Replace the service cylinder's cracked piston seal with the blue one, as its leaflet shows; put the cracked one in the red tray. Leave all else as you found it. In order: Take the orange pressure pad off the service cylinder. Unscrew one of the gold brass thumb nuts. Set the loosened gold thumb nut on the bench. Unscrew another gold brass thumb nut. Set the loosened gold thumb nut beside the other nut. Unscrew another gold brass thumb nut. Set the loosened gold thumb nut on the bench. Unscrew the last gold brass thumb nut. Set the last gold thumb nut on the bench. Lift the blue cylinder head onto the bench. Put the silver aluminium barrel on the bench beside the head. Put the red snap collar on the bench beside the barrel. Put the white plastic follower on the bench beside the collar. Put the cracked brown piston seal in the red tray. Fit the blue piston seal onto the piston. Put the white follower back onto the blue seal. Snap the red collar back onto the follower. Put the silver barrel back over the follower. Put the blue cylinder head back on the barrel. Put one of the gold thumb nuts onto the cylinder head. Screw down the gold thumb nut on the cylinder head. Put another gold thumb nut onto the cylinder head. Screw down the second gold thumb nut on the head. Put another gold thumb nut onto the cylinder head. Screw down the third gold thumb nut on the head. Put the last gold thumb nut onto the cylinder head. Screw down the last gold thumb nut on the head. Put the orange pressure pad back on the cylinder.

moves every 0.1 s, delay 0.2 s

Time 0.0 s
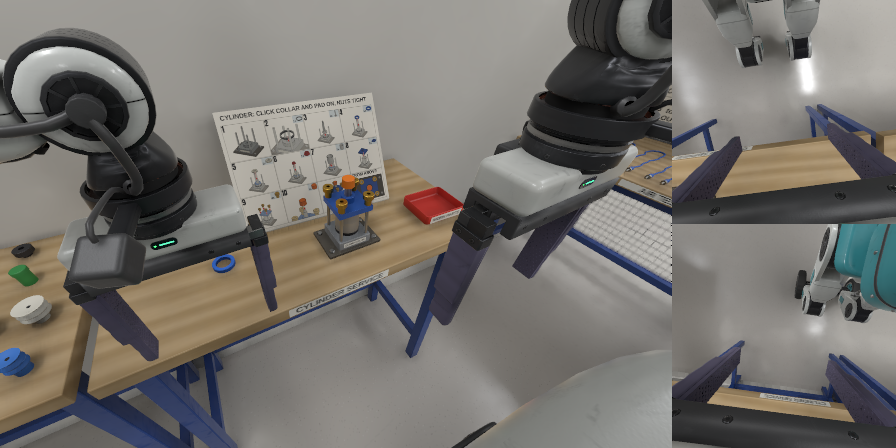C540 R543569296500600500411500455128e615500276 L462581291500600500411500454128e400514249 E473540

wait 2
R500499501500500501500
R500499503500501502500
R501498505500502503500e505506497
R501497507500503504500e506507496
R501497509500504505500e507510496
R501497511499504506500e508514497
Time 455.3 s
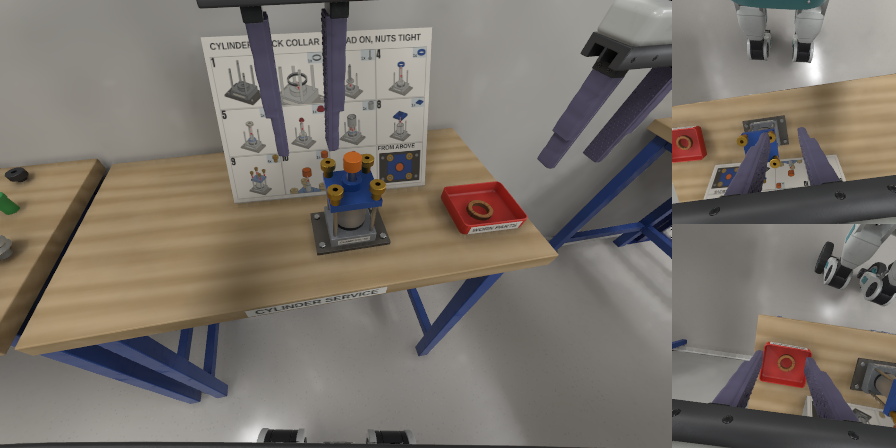C551 R580561325500600500402500481062e620510263 L491546311500600500402500481042e422496287 E500550

hold
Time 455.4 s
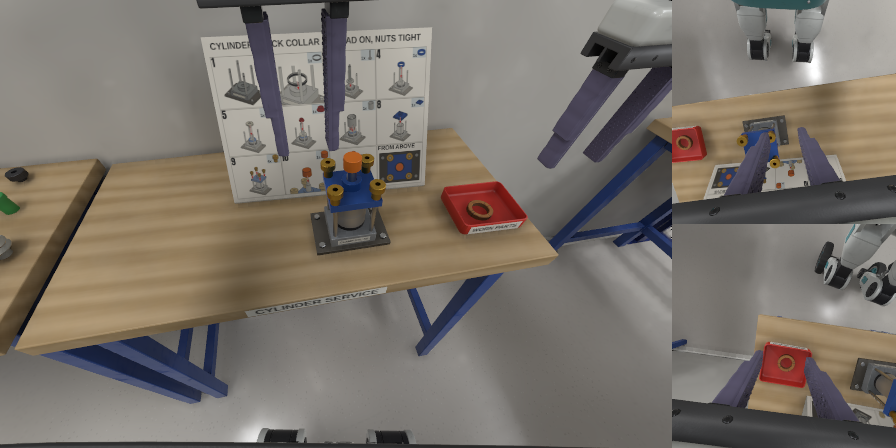C551 R580561325500600500402500481062e620510263 L491546311500600500402500481042e422496287 E500550

done
